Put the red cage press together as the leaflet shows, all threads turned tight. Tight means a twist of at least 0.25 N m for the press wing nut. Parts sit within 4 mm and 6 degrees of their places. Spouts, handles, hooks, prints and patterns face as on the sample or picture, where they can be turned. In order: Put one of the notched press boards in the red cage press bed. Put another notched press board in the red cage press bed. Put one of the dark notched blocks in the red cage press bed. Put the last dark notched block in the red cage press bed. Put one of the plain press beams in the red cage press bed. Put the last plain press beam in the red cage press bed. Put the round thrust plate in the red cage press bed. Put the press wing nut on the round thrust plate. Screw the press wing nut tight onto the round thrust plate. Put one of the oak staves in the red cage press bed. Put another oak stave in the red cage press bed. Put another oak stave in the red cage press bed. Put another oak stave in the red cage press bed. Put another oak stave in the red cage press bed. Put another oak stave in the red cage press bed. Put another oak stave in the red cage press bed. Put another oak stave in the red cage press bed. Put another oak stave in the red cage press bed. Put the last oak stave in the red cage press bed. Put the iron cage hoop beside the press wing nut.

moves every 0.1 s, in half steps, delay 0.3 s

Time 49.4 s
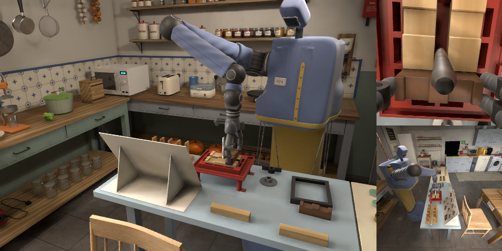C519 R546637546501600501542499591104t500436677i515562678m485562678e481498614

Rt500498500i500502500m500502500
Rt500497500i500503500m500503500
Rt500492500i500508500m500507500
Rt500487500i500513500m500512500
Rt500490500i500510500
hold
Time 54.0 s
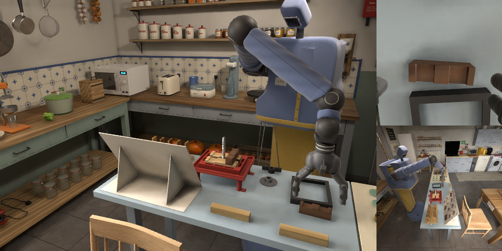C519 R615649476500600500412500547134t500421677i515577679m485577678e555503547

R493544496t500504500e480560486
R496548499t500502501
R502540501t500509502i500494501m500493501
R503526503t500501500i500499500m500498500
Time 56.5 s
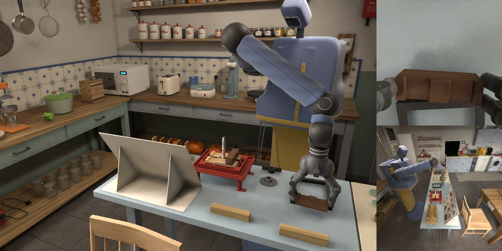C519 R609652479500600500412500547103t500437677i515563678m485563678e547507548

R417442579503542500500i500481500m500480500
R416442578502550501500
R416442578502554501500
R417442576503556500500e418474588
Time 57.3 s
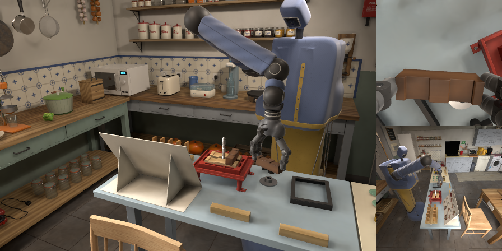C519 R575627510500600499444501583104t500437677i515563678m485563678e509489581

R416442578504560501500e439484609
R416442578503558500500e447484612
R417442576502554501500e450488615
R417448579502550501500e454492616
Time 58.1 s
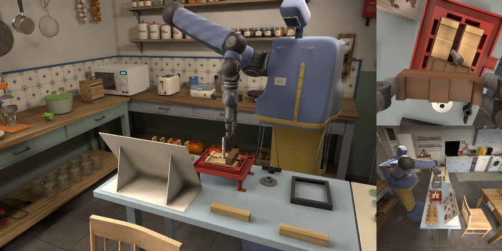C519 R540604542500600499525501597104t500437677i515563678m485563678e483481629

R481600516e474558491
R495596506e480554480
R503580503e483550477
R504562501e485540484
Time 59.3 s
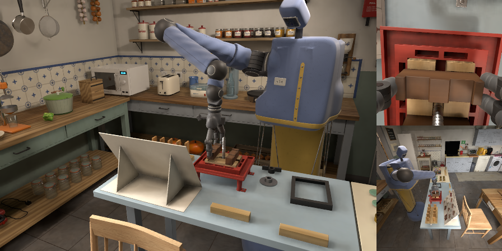C519 R526633555500600501542500591104t500437677i515563678m485563678e472500634

R506496500
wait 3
R507506501497500500500
R509514502
R507516501
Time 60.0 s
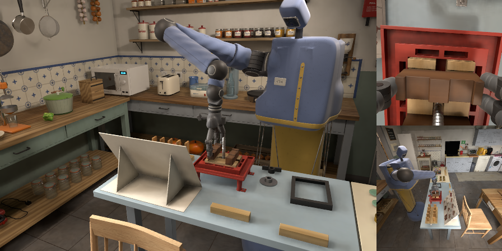C519 R526633554500600501542500591104t500437677i515563678m485563678e472500634

R504512498
R503506500
hold
hold
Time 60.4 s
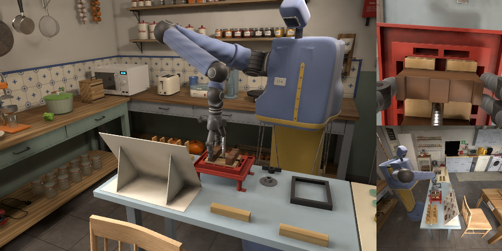C519 R527636554500600499542501591104t500437677i515563678m485563678e471502633

Rt500519500i500485500m500485500
Rt500506500i500495500m500495500
Rt500499500i500501500m500501500
Rt500498500i500502500m500502500
Rt500497500i500503500m500503500
Rt500497500i500504500m500504500
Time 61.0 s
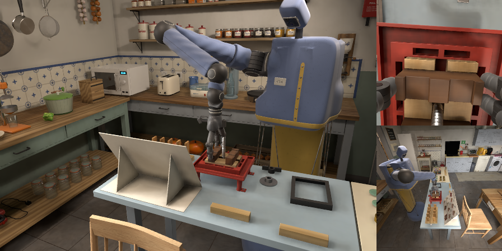C519 R527637554500600499542501591105t500435677i515564678m485564678e471503633

Rt500488500i500512500m500511500
Rt500485500i500519500m500518500
Rt500481500i500519500m500517501
Ri500513499
Rm500507500
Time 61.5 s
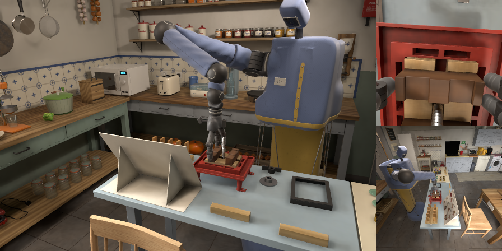C519 R527637554500600499542501591118t500429677i515570678m485570678e471503633

Rt500496499i500502500
hold
hold
R503494500
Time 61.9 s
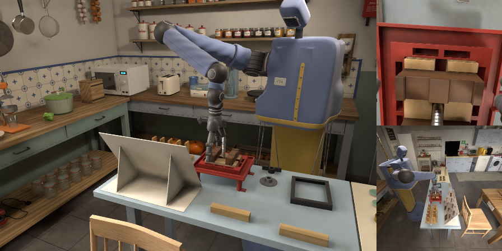C519 R527637554500600499542501591152t500410677i515590678m485588679e471503633

R504482501t500500501
R504464501500502500500
R503434500500510500500e507466522
R501408498500520500500e512452529
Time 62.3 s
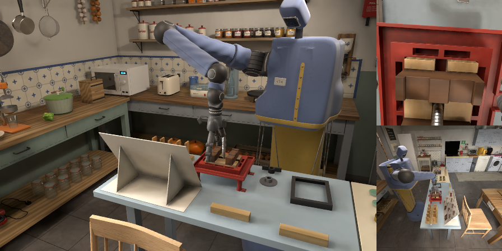C519 R527637554500600499542501591152t500408676i515591678m485591678e471503633

R505396488500532500500e516448524
R508400472500540500500e520454507
R509432440503544500500
R514472409501548498500
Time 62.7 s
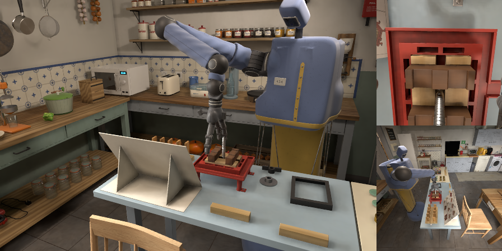C519 R527625554500600499548501588152t500408677i515591678m485591678e473496637

R517520391501554498500
R513548385500560500500e524540392
R515564387500564500500e525552390
R516566388499566502500e527558394
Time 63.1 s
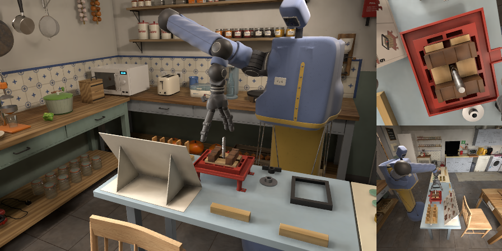C519 R529611543500600500573500568152t500408677i515591678m485591678e478489631

R516566388497566500500e530566397
R515566387497566500500e532570401
R515568387497562500500e536572405
R515566389497558500500
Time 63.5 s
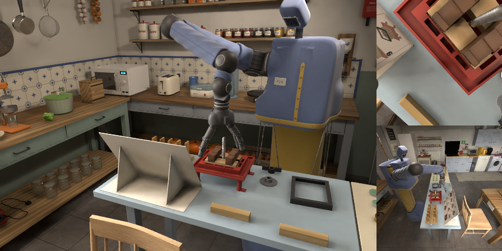C519 R531622519500600501596500529152t500408677i515591678m485591678e484498608

R514562399499548502500
R514556412499540502500
R511548431496530502500
R507542448496522502500
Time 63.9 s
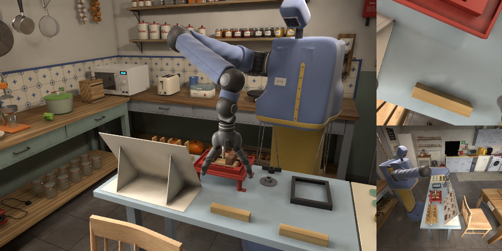C519 R533636495501600501599499484152t500408677i515591678m485591678e492511588

R503532469497514500500
R504522483499508502500
R504510493499504502500
hold
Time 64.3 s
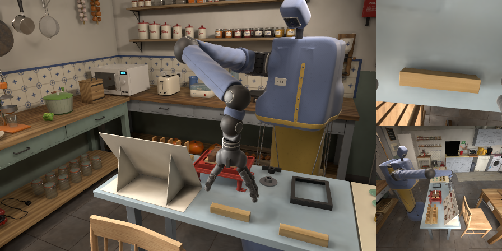C519 R535647480500600501592500461152t500408677i515591678m485591678e500522575

hold
hold
R498512499
R496528499
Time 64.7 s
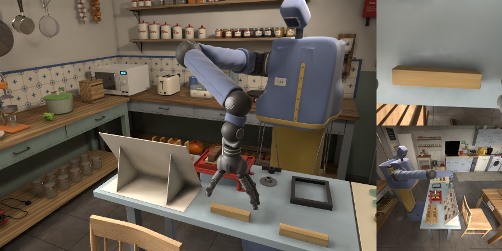C519 R535650477500600501590500457152t500408677i515591678m485591678e501525573

R496544499e503528490
R498548499
R502540501
R502526501
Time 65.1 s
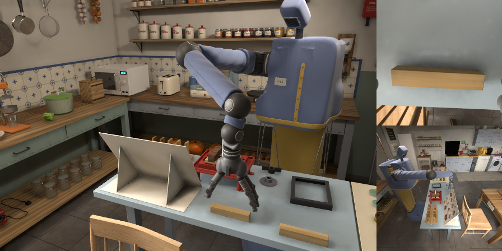C519 R534653477500600500591500458152t500408677i515591678m485591678e501527572

R500510500
hold
hold
hold
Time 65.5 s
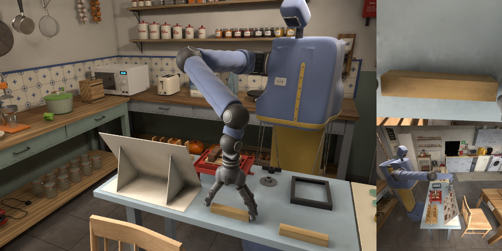C519 R534662477500600500591500458152t500408677i515591678m485591678e501532571

Rt500505500i500495500m500495500
hold
Ri500495500
Rt500502500i500496500m500496500
Rt500498500i500500499m500496500
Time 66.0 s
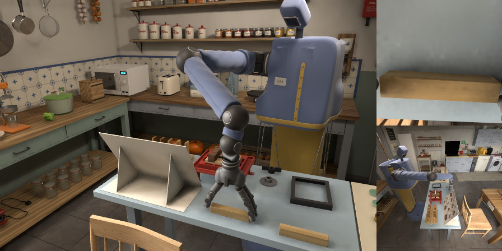C519 R533663477500600500591500458152t500409677i515589678m485589679e501533571

Rt500501500i500499500m500501500
Rt500514504i500491503m500493503
Rt500528506i500480505m500482505
Rt500536506i500471505m500472505
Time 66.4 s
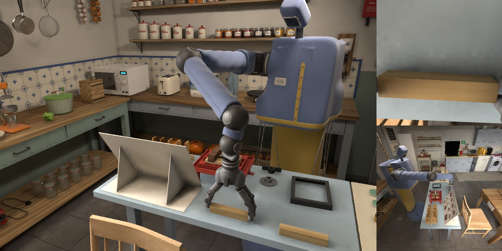C519 R533663477500600500591500458151t500411677i515585678m485584678e501533571

hold
Ri500471505m500473505
Rt500534505i500473505m500474504
R504492501t500533505m500475504
R504478501
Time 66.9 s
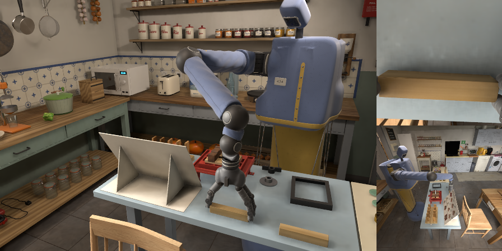C519 R534662477500600500591500458145t500415678i515583678m485583679e501533571

R502460513t500531505i500474505m500476505
R500442531t500530505i500475505m500477505
R497430556500498500500t500529505i500476504e467454545
R497428581t500528505m500478504e457450560
R495432598e451450574
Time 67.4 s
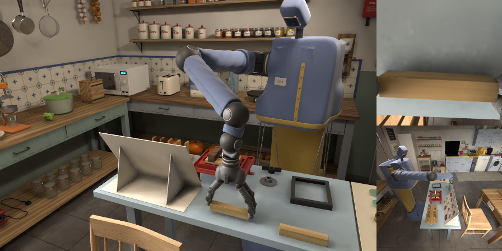C519 R534659477500600500591500458145t500415678i515583678m485583679e500530572

R495438605i500477505
R494442605t500527505m500479504
R496442607503500500500
R496444610i500478504
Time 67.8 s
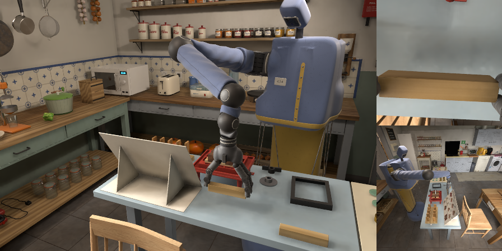C519 R533645493500600499591500458146t500415677i515583678m485583679e491519585

R499446609e462466585
R500454602e474456577
R505466596e487446568
R510480582e490462555
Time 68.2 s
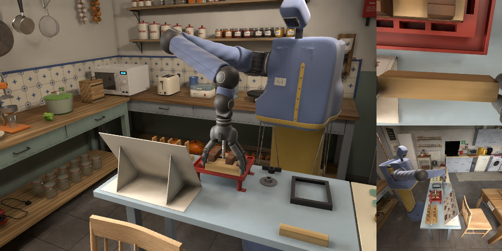C519 R531633515500600499591500458146t500415677i515583678m485583679e481512604

R514490567503500500500e488486542
R513500550e488502527
R510504532
R507502516
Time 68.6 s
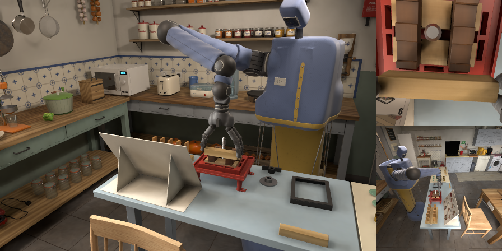C519 R532626535500600499591500458146t500415677i515583678m485583679e477502619

hold
Rt500526505m500480504
hold
hold
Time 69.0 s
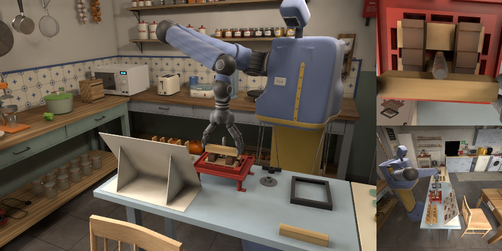C519 R533627542500600500591500458146t500415677i515583678m485583679e475502623

R505504504
R505512507
R505514504
R503512503
R503506500
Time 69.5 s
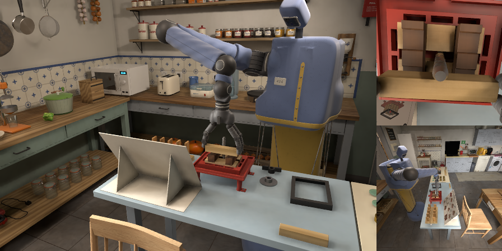C519 R534628543500600501591500458146t500415677i515583678m485583679e475502623

hold
hold
hold
Rt500513504i500489503m500490503
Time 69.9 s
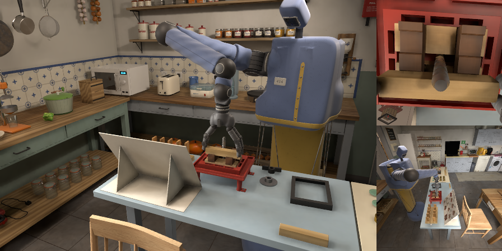C519 R534630543500600501591500458146t500415677i515583678m485583679e474504623

Rt500499500i500500501m500500501
Rt500499500i500501500m500501500
Rt500498500i500502500m500502500
Rt500497500i500503500m500503500
Rt500497500i500505500m500504500
Rm500503500
Rt500499500
R503488503m500501500
R503474503
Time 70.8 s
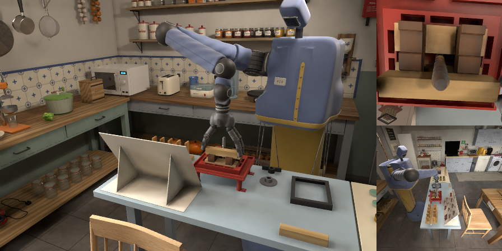C519 R534631543500600501591500458152t500409677i515590678m485589678e474504623

R509462492
R518456476
R533466449e528478458
R549486421e540490421
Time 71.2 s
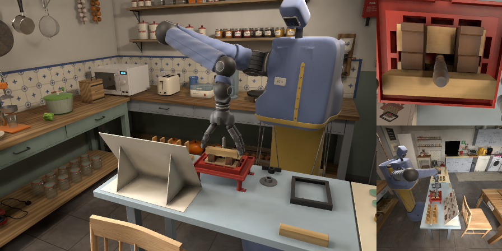C519 R534627543500600500591500458152t500408677i515591678m485591678e474503624

R563508401e549504400
R568522392e554518391
R568528392e557526393
R568528395e558530397
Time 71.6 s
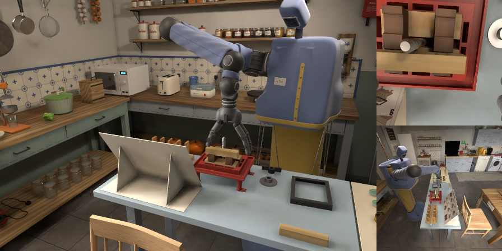C519 R541623531500600501591500458152t500408677i515591678m485591678e480499614

R567528397e563530401
R566530394e569532404
R568530392e573536407
R568530392e578536411
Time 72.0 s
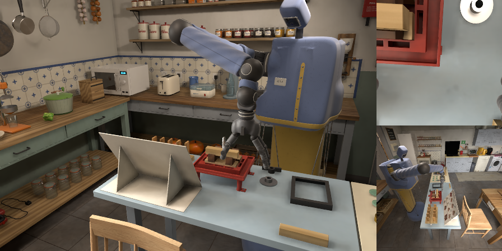C519 R554629508500600501591501458152t500408677i515591678m485591678e493502591

R568530392e584536414
R568530392497500500500e584542419
R568530392e593542421
R565530392e597546425
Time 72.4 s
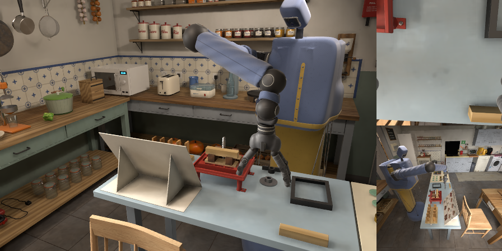C519 R568635485500600502591501458152t500408677i515591678m485591678e510509570

R563528398497500500500e601544431
R558530407e599546439
R549526421e590542450
R537528437
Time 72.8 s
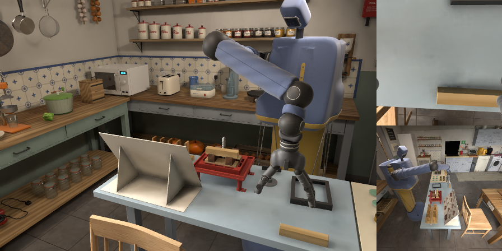C519 R581642462500600502591501458152t500408677i515591678m485591678e530516553

R526522457
R516518475
R506510487
hold
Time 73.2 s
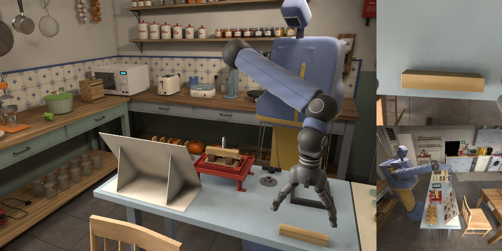C519 R591648446500600501591500458152t500408677i515591678m485591678e549524543

hold
R500498503
hold
hold
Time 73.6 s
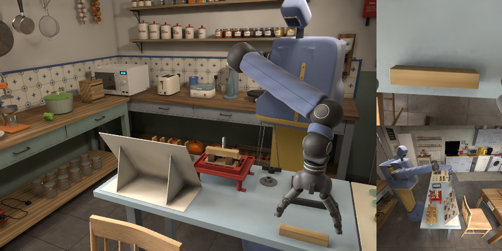C519 R592650443500600500591500458152t500408677i515591678m485591678e554528540

hold
R497498503
hold
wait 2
R499512502
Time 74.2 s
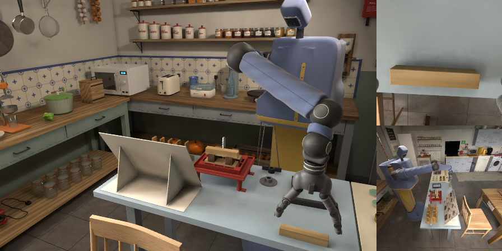C519 R592650444500600500591500458152t500408677i515591678m485591678e553528540

R494528500
R494544500
R497548500
R500540503
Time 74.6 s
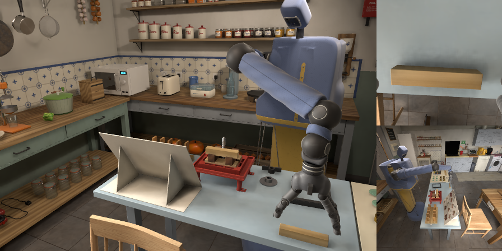C519 R591652444500600500591500458152t500408677i515591678m485591678e553528540

R500526503
R500512503
hold
hold
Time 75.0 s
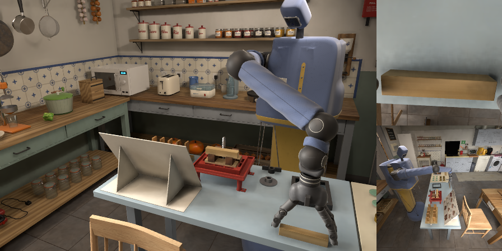C519 R590661444500600500591500459152t500408677i515591678m485591678e553535539

hold
R502496501500498500500t500505500i500495500m500495500
hold
Ri500495500
Rt500499500i500495500m500496500
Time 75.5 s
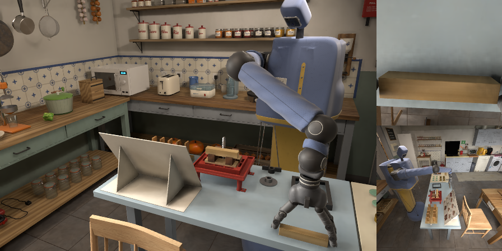C519 R590662444500600500591500459152t500409677i515590678m485590678e553536539

Rt500505502i500496501m500496501
Rt500520505i500487504m500487504
Rt500534506i500478505m500478505
Rt500536506i500473506m500474506
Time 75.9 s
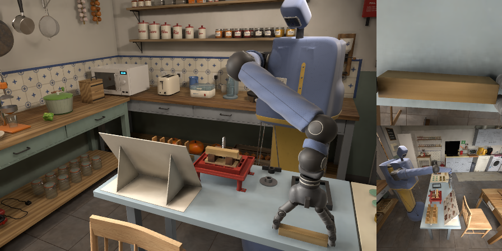C519 R590662444500600500591500459150t500411677i515584678m485584679e553536539

Rt500535505i500471505m500472505
Ri500472505
R502490501m500473505
R500478503t500533505
R497458513e488472508
R493438533e465454520
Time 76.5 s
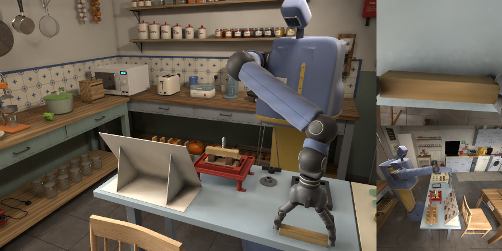C519 R590662444500600500591500459145t500416678i515584679m485584679e553536539

R488424558t500532505i500474505m500474505e440442533
R480420583e424438543
R475424597e416438552
R473430603e414444558
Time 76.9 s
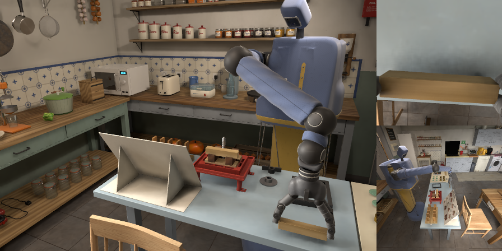C519 R589655446500600500591500459145t500416678i515584679m485584679e549530542

R473432606e419446562
R473434606
R476434606
R476434606
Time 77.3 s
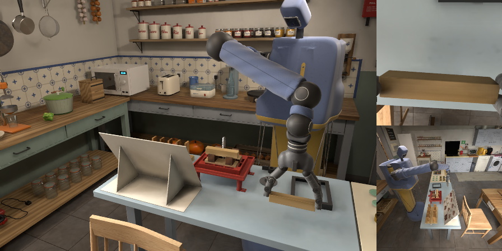C519 R585640465500600499591500459146t500415678i515584679m485584679e531515553

R476432606e438454570
R474434604e444454573
R474434604e444458576
R473438606e444464578
